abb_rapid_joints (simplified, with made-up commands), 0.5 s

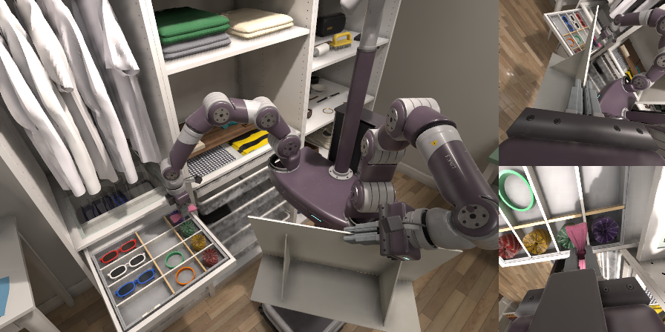R joints 20 32 28 83 -1 39 -20, 459 -336 102, -3 0 -100, 2 -100 0, 16. L joints 50 -9 31 81 -138 -105 -89, 329 286 461, 23 -72 -65, -70 -59 41, 7. Torso joints 805. Base. Camera 717 458 959, -47 -62 -63, -78 62 -4
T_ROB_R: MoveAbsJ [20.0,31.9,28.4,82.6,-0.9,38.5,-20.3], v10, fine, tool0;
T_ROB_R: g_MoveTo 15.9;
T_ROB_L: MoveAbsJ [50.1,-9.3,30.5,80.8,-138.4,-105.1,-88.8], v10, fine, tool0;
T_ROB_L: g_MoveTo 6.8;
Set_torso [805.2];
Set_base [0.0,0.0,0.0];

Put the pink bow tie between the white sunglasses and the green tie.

T_ROB_R: MoveAbsJ [13.2,55.7,16.5,56.1,-0.4,52.6,-13.4], v300, fine, tool0;
T_ROB_R: g_MoveTo 11.5;
T_ROB_L: MoveAbsJ [50.3,-9.4,30.5,80.9,-138.4,-105.4,-88.9], v10, fine, tool0;
T_ROB_L: g_MoveTo 0.0;
Set_base [0.0,0.1,0.0];
